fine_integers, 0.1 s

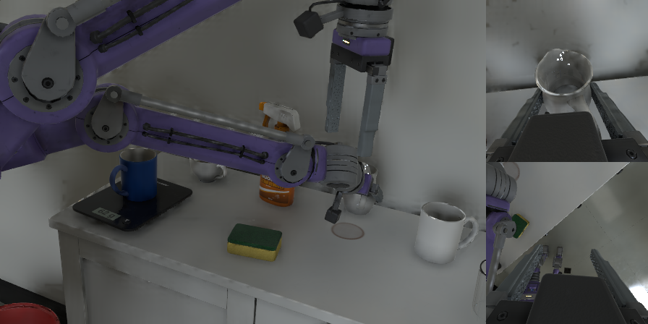R 559 -151 318, 0 0 -100, 0 -100 0, 80. L 807 166 40, 60 55 -57, 68 -73 1, 75. Camera 185 -756 577, 32 86 -40, 94 -33 5
55909,-15114,31826,31415,6,0,8000,80703,16593,4025,-23487,-9379,-12292,7456

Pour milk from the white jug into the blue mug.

55881,-15117,31840,31416,6,5,8000,80706,16590,4022,-23477,-9383,-12299,8000
